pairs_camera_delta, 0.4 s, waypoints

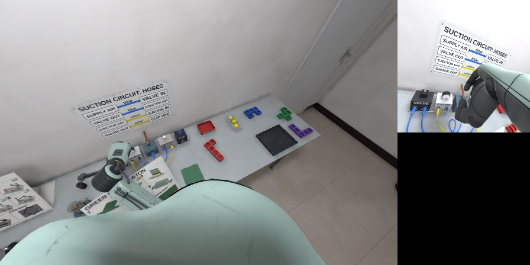R -391 122 723, -27 37 89, -5 -93 37, 14, tips 22 33 129, 23 80 131, 8 53 89, -13 49 80. Base. Head 20 55. Camera 993, 0 -58 -82

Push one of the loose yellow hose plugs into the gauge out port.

position x=+0 y=+1 z=-1 rotation rx=+0.1 ry=+0.1 rz=+0.0 grip=-1 thumb thumb_x=+0 thumb_y=+0 thumb_z=+0 index index_x=+0 index_y=+0 index_z=+0 middle middle_x=+0 middle_y=+0 middle_z=+0 ring ring_x=+0 ring_y=+0 ring_z=+0 | base forward=-109 left=+6 turn_left=-6.9
